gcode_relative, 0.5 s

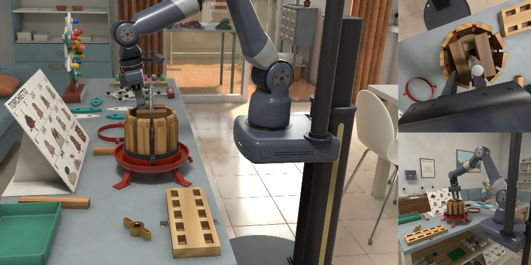R 495 124 203, -20 0 -98, 0 100 0, 34. Base. Camera 493 1378 587, -13 -93 -35, -99 13 2

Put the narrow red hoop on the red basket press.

G91 G1 X10.7 Y-55.6 Z25.7 A-0.1 B1.3 C-8.0 S34.0
